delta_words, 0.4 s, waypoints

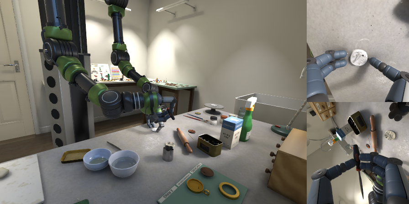R 79 186 544, 75 48 45, -61 77 18, 5, tips 0 -12 128, 12 11 130, -12 10 130. L 24 359 750, 0 100 0, 51 0 -86, 48, tips 0 33 129, 12 -32 131, -12 -32 131. Base. Camera 360, 1 25 97, 100 -5 0

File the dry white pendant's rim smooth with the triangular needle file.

R away 1 tipaway 0 close 5t500508495i500491494m500492495 L right 1 down 2 tipaway 0 close 12t500494500i500506500m500507500 B500500500
